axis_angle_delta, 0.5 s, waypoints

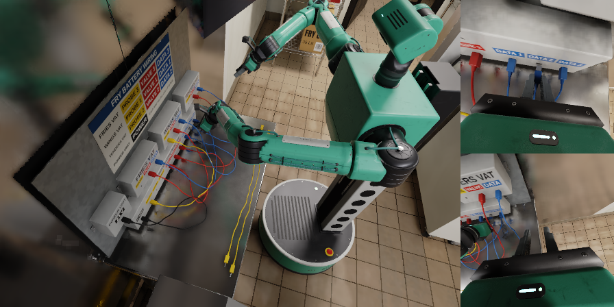R 499 -408 257, 60 -16 -79, -26 -97 0, 28. L 689 -202 62, 58 -17 -79, -27 -96 1, 14. Base. Camera 558 693 1043, -3 -61 -79, -100 -2 5

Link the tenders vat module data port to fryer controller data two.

left position: 1.2 -0.2 -0.1; rotation: 0.74 0.05 0.67 0.7; gripper: 0.0
base: 0.0 0.0 0.0
